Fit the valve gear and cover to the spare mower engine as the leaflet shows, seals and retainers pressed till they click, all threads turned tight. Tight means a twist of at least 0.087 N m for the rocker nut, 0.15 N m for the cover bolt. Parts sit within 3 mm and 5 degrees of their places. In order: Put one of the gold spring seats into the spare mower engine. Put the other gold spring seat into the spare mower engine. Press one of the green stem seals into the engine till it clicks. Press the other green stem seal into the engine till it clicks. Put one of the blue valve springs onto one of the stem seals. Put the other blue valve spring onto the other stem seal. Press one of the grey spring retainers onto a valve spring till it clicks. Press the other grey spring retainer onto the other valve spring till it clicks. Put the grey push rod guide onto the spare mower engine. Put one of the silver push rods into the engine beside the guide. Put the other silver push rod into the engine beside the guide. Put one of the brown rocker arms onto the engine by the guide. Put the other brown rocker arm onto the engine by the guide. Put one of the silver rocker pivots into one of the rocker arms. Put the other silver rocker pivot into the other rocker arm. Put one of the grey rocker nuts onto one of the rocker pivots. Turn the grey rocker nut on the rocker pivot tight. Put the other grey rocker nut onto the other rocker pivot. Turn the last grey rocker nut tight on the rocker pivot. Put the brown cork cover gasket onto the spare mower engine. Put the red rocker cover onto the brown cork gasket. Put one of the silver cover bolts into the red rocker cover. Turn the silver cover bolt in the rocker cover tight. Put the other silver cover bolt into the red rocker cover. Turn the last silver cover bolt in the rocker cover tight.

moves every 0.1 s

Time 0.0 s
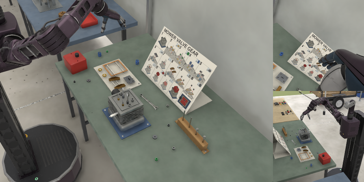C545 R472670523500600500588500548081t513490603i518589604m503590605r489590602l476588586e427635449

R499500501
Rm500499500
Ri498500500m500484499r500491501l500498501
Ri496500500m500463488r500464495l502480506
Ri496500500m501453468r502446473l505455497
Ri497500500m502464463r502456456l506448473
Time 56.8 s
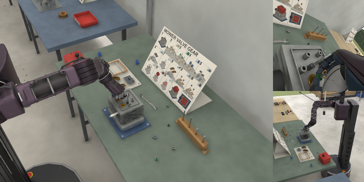C545 R480737475503600493591494459002t516527590i516547591m505537553r492536547l482535543e454657431

Rt500497500i500503500
Rt500496501i499505500
Rt499496500i499508500m500499505r500500501l500499503
R499500500t498496500i499506500m500499507r500498505
Rt498498500i499503500m500499507r500499504l500499503
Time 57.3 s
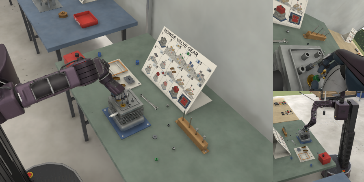C545 R480736475503600493591494459012t515522590i515554591m505536558r492534550l481534546e454656431

Rt499502500m500500505
R498498499504500501500m500500503r500500502l501498503
R498497499507500503500e509502483
R498496499m500500501
R499497499503500501500r500500502l500500501
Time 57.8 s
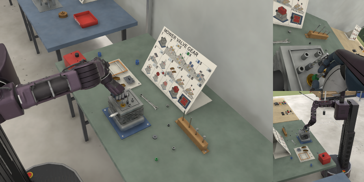C545 R479735475500600499591499459009t515524590i515554591m505536562r492534553l482532549e457657427

Rl500500501
hold
Ri500502501r500500501
Rt500504500i500496501
Rt500505500
Ri501495500
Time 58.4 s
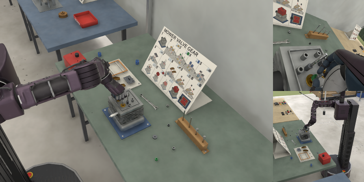C545 R479735475501600500591500459005t515527590i515552592m505536562r492534555l482532550e457657426

Rt500498500i501494499
Ri501494500
Ri500495500
Ri500499500
Rt500504498i500497497l500501500
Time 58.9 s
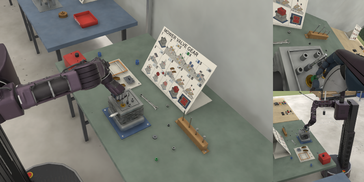C545 R480735474501600500591500459004t515525590i516546592m505536562r492534555l482532550e457656426

R498501501i501497497m500500499r500500499l500501499
R498503501t500505499i501496498r500500498
R499506501i501495498m500500498l500500499
R499508500t501505498l500500499
R499510500t501506498i501493497m500500498r500500499l500500499
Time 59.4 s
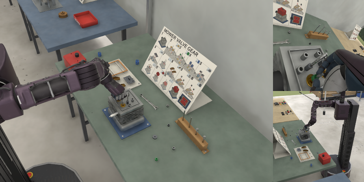C545 R479736475501600501591499459003t514526590i516547591m505536560r492534553l482533548e457657426

R499511501
R499512501t501507498i501492497r500500499l501500499
R499511501
Rt501509497i502491496m500501499r500501499l500500499
hold
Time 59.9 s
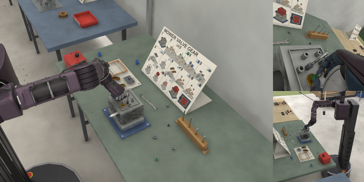C545 R479736475501600501591499459003t514527589i516547590m505536559r492534552l482533547e457658426

Rt501510497i501489496r499500499
hold
Rt501511497i498488495m500500499r500500499l500501499
hold
R500500499t503512495
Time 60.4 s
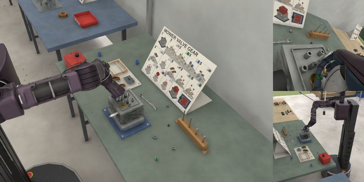C545 R480738475501600500591500459002t512528589i517546591m505537557r492535551l482534546e457659427

R498496498i500487493m500500499r500500499l501500499
R498493499t504513494i502486491
R499492499
R499492499t503515491i502485489m500500499r500501499
hold
Rt503516491i503484487m500500499l500500499
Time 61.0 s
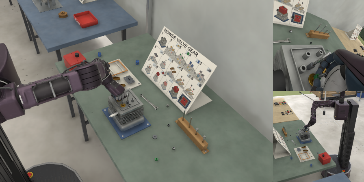C545 R479737475500600500591500459002t513528590i516546593m505537555r492535549l482534545e457658426

Rt503517490i503483486
hold
Rt502509495i502490493
Rt501500500i500499500l500500501
Rt500498500i500502500
R498496499500500500500t500496500i500504499
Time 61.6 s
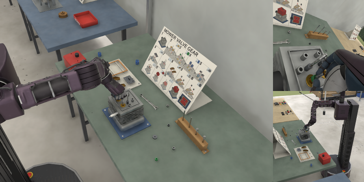C545 R479735474501600500591499459004t514526590i515547593m505537555r492536549l482534545e457657426

Rt499493501i500510499m500500502r500500501l500500501
Rt501498500i500508499m500499504l500500501
Ri500504499m500500505r500500502l500500502
Ri499501499m500500505r500498503l500500502
R499500500r500498503
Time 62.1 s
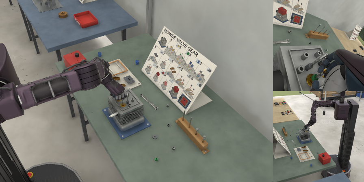C545 R479735475500600500591500459010t514523590i515555592m505537561r492534552l482534547e457657426

R500502500r500498503l500500501
R500503500r500500502l500500501
Rr500500502l501499502
R500501499l501499502
hold
Rt500505500i500495500
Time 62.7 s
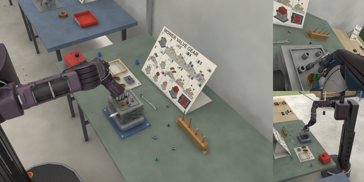C545 R479736475500600500591500459010t515524590i514555592m505537562r492533555l482533550e457658426

hold
Ri501495500
R499500500t500498500i501495500
Ri501495500
Ri500495500
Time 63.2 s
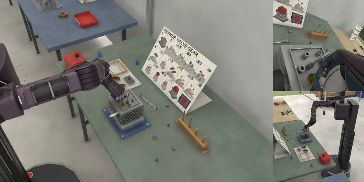C545 R479736475500600500591500459005t514525591i516548592m505537562r492533555l482533550e457658426

Rt500502499i500499499
Rt500505498i500499498m500500498r500500498l500500498
Rm500500497
Ri500497499r500500497
Rm500500497l500500498
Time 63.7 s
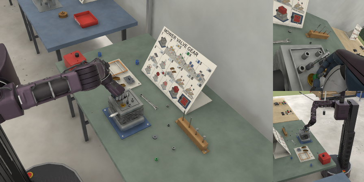C545 R479736475500600500591500459004t514526590i515548591m505537559r492533553l482533548e457658426

Rt501503500r500500498
Rm500500497r500500498l500500498
Rt501504499i501495498r500501498l500501499
Rt501510495i502491494l500501499
R499499500t502516492i503486490m500500499l500501499
R499496501t502516491i503485489m500501498r499501498l500501498
R499493501t502517491i504484489
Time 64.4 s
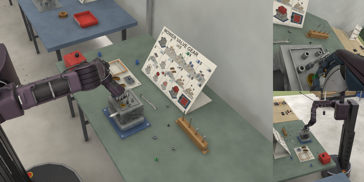C545 R479736475500600500591500459003t515527590i516547592m506537555r492534550l482534545e457658426

Rm500501498
Rr500501498l500500499
Ri504484488
hold
hold
Rt501509495i502491494
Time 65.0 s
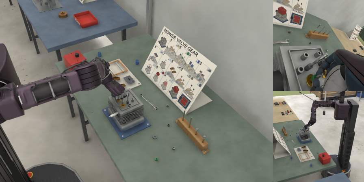C545 R479735475500600500591500459003t514527591i515546593m506538553r492536547l482535543e457657426

Rt500500499i500500499
Rt500498500i500502500
Rt500495500i499505500
Rt500494500i499509500m500499502r500500501l500500501
Rt500498500m500499505r500497503l501498502
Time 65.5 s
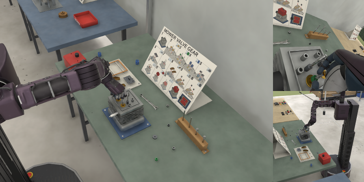C545 R479735475500600500591500459011t514522591i515553592m506537554r492535548l481535543e457657426

Rm500498506r500499505l501499504
Rm500499506r500499503l500499503
R499498499t500501499m500500504r500500502l500500502
R499496499i500500499r500500502l500500501
R499493500m500500502l500500501e499491500
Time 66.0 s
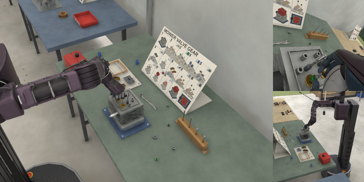C545 R479734475500600500591500459010t514524590i515554591m506536561r492534552l482533547e457656426

R499490500r500500502l500500501e499490500
R499487500r500500502l500500501e499488500
R499484500l500500501e499486498
R500485500r500500502l500500501e499488500
Ri499501500r500500501l501500501e499493500
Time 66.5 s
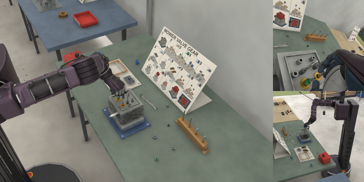C545 R479728475500600500591500459009t514524590i515555591m506536563r492534555l482533549e457651425

R499497500i500501500
Rl501500501
hold
R499498500t500498500i500502500
R498488499
R498475497500499500500e498478495
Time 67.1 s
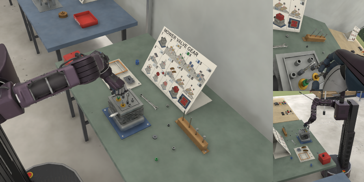C545 R479725475500600500591500459012t514522590i515557591m506536563r492534555l482533550e456649425

R496461491500498500500e497464488
R495453482500498500500e494452482
R494456469500498500500e490445475
R495466455500498500500e489448466
R497483445499498500500e495464457
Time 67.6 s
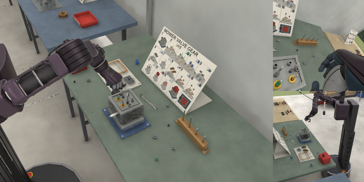C545 R477707461501600501593499463013t514522590i515557591m506536563r492534555l482533550e453627415

R502498441499498501500e502482452
R509512443499497501500
R514522447
R518529451499498500500e513521456
R521533455500498500500
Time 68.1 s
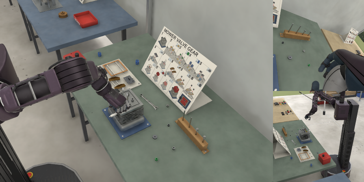C545 R484715434500600500594500466013t514522590i515557591m506536563r492534555l482533550e457626393

R526536459500497500500e512537457
R529538464500497500500e510545455
R532540468e508554458
R534540472500498499500e504555465
R536540475500498499500e500554471
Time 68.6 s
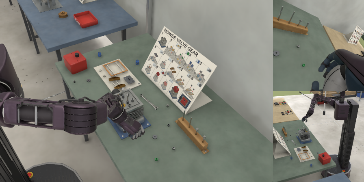C545 R499734418499600500596501470013t514522590i515557591m506536563r492534555l482533550e461648373

R538540478500497499500e498551479
R539540481
R539539485500498499500
R535535490500498499500
R529529494500498499500
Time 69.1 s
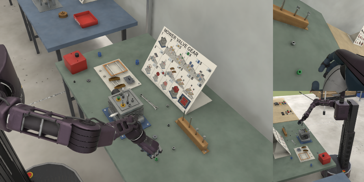C545 R518753409499600499597501474013t514522590i515557591m506536563r492534555l482533550e461668371

R521522498
R514516500501499499500
R506508502
R502502501
R500499502500500499500
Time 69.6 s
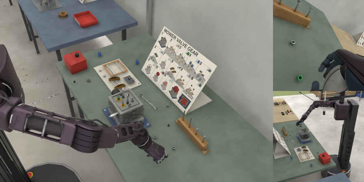C545 R523759408500600500597500475013t514522590i515557591m506536563r492534555l482533550e462674375

hold
hold
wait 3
R499498501
hold
hold
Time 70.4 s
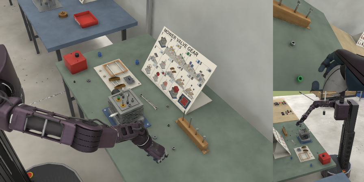C545 R523759409500600500597500475013t514522590i515557591m506536563r492534555l482533550e462674376

hold
R501508506
R502516511
R502523512
R501522508
R500519504
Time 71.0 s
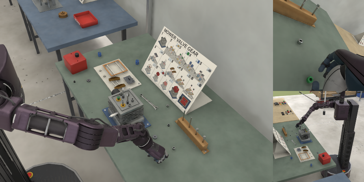C545 R524767412500600500597500475013t514522590i515557591m506536563r492534555l482533550e461681382

R499515502
R499511502
R499508501
R499505501
R499503501
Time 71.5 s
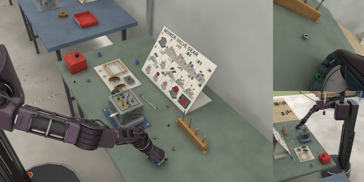C545 R524772413500600500597500475012t514522590i515557591m506536563r492534555l482533550e460686385

R499502501
Ri499500501
Rt500499501
hold
Ri499501502
R498501500
R498500501
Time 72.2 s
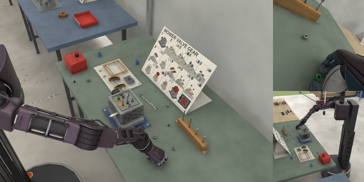C545 R524772413500600500597500475013t514521590i514557591m506536563r492534555l482533550e460686385

R498499501t500505500i500496501
hold
Ri501495500
Ri501495500
Ri501495500
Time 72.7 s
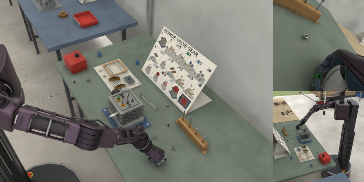C545 R524772413500600500597500475005t514527590i515551592m506536563r492534555l482533550e460686385

Rt500496500i500495500
Rt501498500i499500500
Rt501502499i500499499m500500499r500500499l500500499
R499498500t501504499i501498499m500500497r500500497l500500498
R499496500
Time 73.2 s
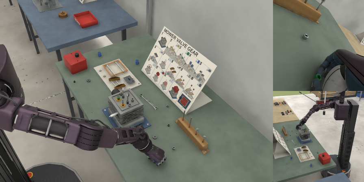C545 R524772413500600500597500475004t515526590i515549591m506536561r492534554l482533549e460685385

R499494500t500503499i500497499m500500497l500500498
R499492501i500497499m500500497r500500498l500500498
R499490500t500503499r500500498
R499487500t500503499i501497499m500500498l500501498
R499488500m500501498r500501498e502489497
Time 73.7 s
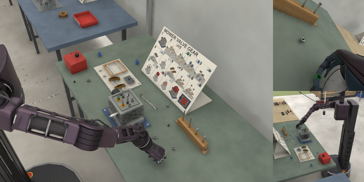C545 R524767413500600500597500475003t515527590i516548591m506536557r492534551l482534546e461683382

Ri500496498
hold
hold
R490493502
R479485504500501500500
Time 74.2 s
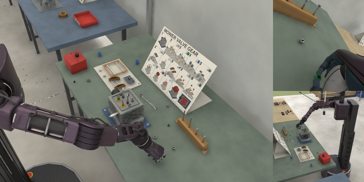C545 R522765413500600500597500475004t515526590i515548591m506537556r492535550l482534545e461680382

R467477507500502500500
R460473511500503499500
R457470516500503499500e501478487
R458469520500503500500
R460468525499503500500
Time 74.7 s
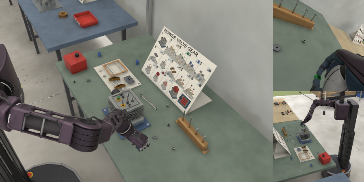C545 R503752419501600500596499471004t515526590i515548591m506537556r492535550l482534545e462670374

R462467529499503500500e504482510
R464466534499503500500
R468467536500504500500
R472469540500504500500
R477470543499503500500e502442564
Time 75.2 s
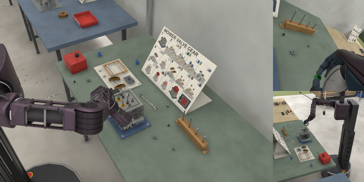C545 R488736436502600500594498465004t515526590i515548591m506537556r492535550l482534545e464661383

R483471547499503500500e496440571
R488472549499504499500e491459561
R492478548499504500500e490483548
R496484544e488488545
R499492537500502500500e489494538
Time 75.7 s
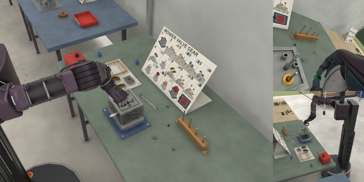C545 R484726458503600498592497460004t515526590i515548591m506537556r492535550l482534545e460644411

R501497530500501499500
R501504519500501499500
R501507511
R500506505
hold
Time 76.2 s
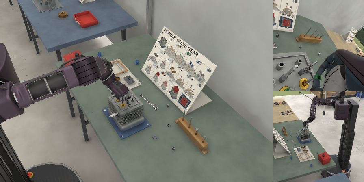C545 R485728465504600498591496459004t515526590i515548591m506537556r492535550l482534545e458646420

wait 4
R500500500
hold
hold
R499499500
hold
hold
R499500500499501500500
R499501501
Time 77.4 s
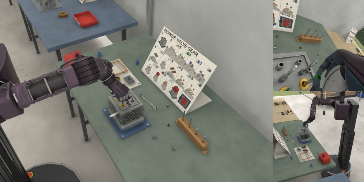C545 R485728465504600498591496459004t515526590i515548591m506537556r492535550l482534545e458646420

R499503501499501501500
R499504501
R498504500
R498504500e502507497
R498503500e502507498
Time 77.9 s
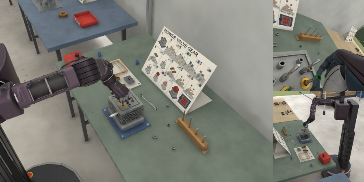C545 R485730465503600497591496458004t515526590i515548591m506537556r492535550l482534545e458648420

R499502500e501504499
hold
hold
hold
R499500501496500501500
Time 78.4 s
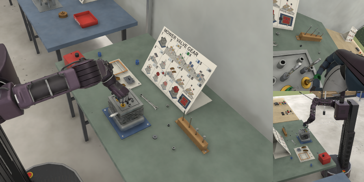C545 R485730465503600497591496458004t515526590i515548591m506537556r492535550l482534545e459649420

R500502501493499503500
R499507501493499503500
R499511501e500512503
R499511500e501513502
R499509500e501510500
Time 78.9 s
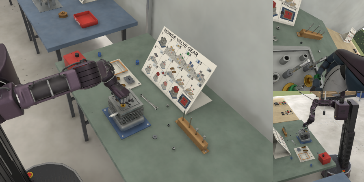C545 R485734465499599490591496459004t515526590i515548591m506537556r492535550l482534545e458654423

R499507500e501508499
R499505500
R499504500
R499503500
Rt501503500
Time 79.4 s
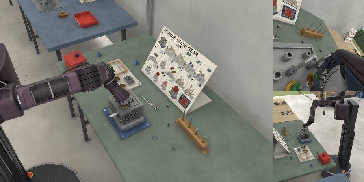C545 R485737465500599490591496459004t515526590i515547591m506537556r492535550l482534545e458656423

hold
Rm500500501
Ri500498499r500500501
Rt500503499l500500501
Rt500507497i501494497m500500501
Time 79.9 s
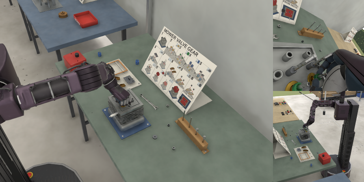C545 R485737465500599490591496459004t515526591i515548591m506537556r492535551l482534546e458656423

Rt501512494i502489493
R499501501t502517491i504485490m500500499r500501498l500500499
R499504501i503485490m500500498l500501498
R499507501t502517492i502484490
R499510500t502518491i504483488m500500498r500501498l500501498
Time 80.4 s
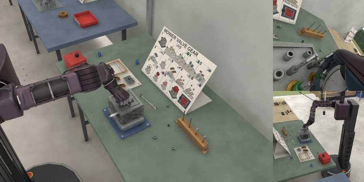C545 R485738465500600490591496459002t515528589i516546591m506537555r492535549l482535544e458657423

R500511500498500501500t503520489i505482486m500500498
R500512500494500503500t503521488i504481486
R500512501494500501500i504482488
R499512501498499495500t503522488e496505508
R499512501504499494500i504482490e500503500
